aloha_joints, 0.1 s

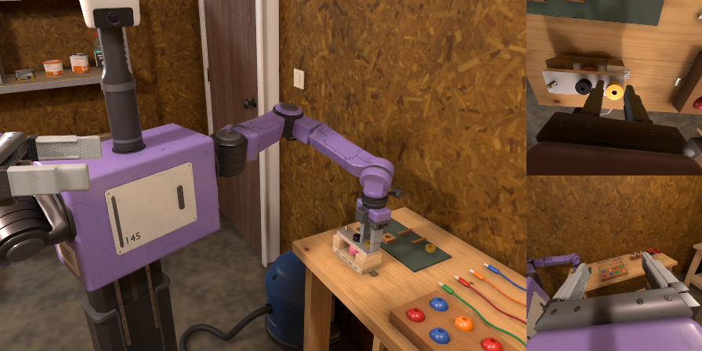R joints 149 98 80 130 126 54 -31, 368 -204 571, 52 85 -7, 86 -52 4, 94. L joints 81 108 86 114 60 92 45, 335 523 91, 0 0 -100, 92 -40 0, 37. Torso joints 814. Base. Camera 841 -365 757, -66 63 -42, 70 72 -2
[1.408, 1.888, 1.497, 1.996, 1.050, 1.598, 0.794, 0.40, 2.596, 1.705, 1.405, 2.275, 2.204, 0.935, -0.544, 1.00, 0.814, 0.000, 0.000, 0.000]

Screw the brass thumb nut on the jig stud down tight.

[1.448, 1.893, 1.469, 1.999, 1.033, 1.615, 1.458, 0.40, 2.597, 1.703, 1.406, 2.274, 2.204, 0.935, -0.543, 1.00, 0.813, 0.000, 0.000, 0.000]
